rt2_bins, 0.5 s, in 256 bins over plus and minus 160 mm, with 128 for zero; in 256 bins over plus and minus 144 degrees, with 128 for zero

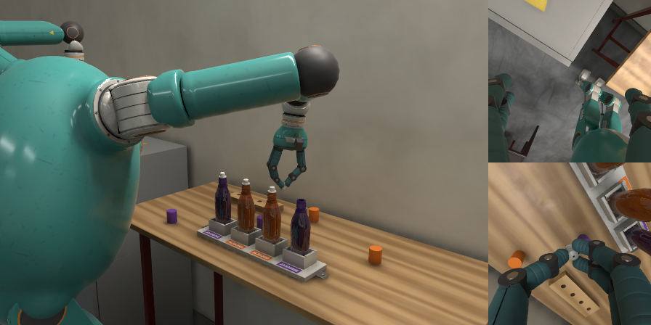R 475 -254 148, -10 7 -99, -83 55 12, 2, tips 0 -9 144, 12 11 147, -12 10 146. L 258 429 296, -1 0 -100, 49 -87 0, 126, tips 0 75 145, 12 -74 147, -12 -74 147. Base. Camera -402 -961 501, 69 67 -26, 70 -72 0

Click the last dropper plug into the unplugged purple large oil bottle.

0 76 61 169 129 129 128 255 128 128 128 128 128 128 128 128 128 128 128 128 128 128 128 0 128 128 128 128 128 128 128 128 128 128 128 128
